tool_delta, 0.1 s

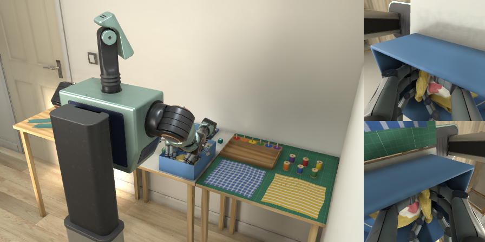R 34 974 1450, -42 89 -19, -51 -41 -76, 13, tips 0 -16 145, 12 15 146, -12 15 146. L -50 976 1497, 7 89 -45, 35 40 85, 13, tips 0 15 145, 12 -14 147, -12 -15 146. Base. Camera 1819, 0 44 90, 100 0 0

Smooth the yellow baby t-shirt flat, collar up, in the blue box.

R499502495501500500504t500497501i500503501m500503501 L498498495500500500505t500504501i500497500m500497501 B500500500
